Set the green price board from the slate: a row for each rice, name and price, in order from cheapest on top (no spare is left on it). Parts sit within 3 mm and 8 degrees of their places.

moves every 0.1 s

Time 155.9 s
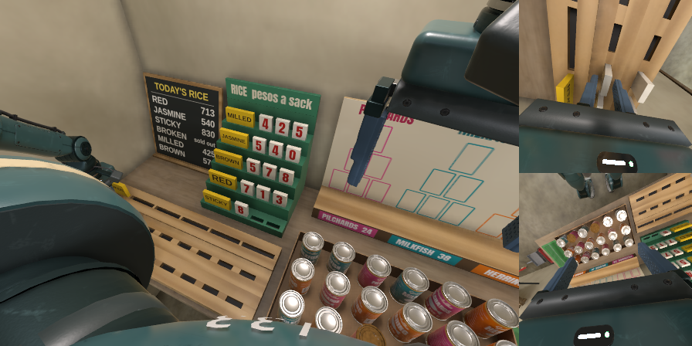C543 R535541282500600500417500556110e598496243 L386642362500600500459500409028e392533310 E534543

hold
hold
L500499500499500500478
hold
hold
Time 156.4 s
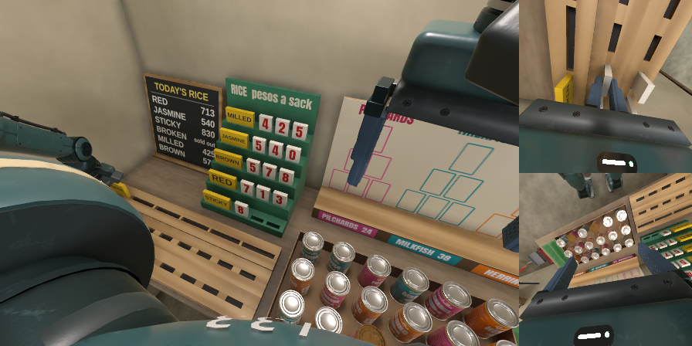C543 R535541282500600500417500556110e598496243 L386642362500600499459499409014e392534310 E534543

hold
hold
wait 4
Le498502497
hold
L500500500
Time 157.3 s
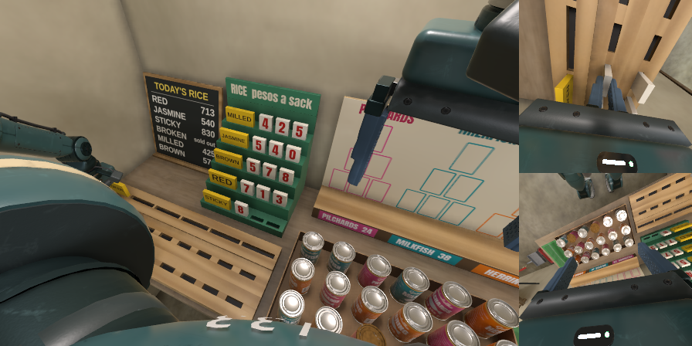C543 R535540282500600500417500556110e598496243 L386642362500600499459499409011e392534309 E534543

L499497499e498499498
L500491500e497495495
L501484500
L500476501
L503467505
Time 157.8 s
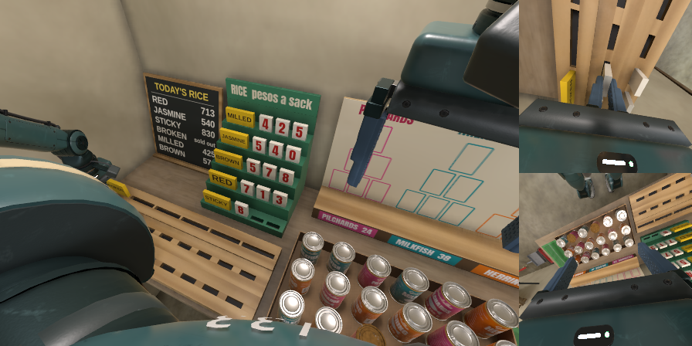C543 R535541282500600500417500556110e598496243 L386636363500600499459499409011e390530307 E534543

L508458509
L518460509
L534472503
L546485496
L550495492
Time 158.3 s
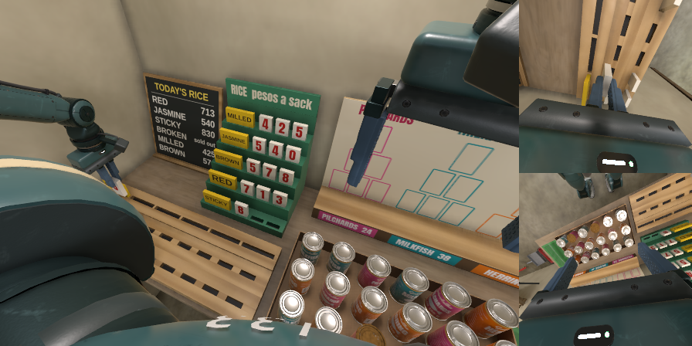C543 R535541282500600500417500556110e598496243 L400619365500600499459499409011e390521304 E534543

L552500490
L552502490
L552502490
L552501489
L551501489501500500500
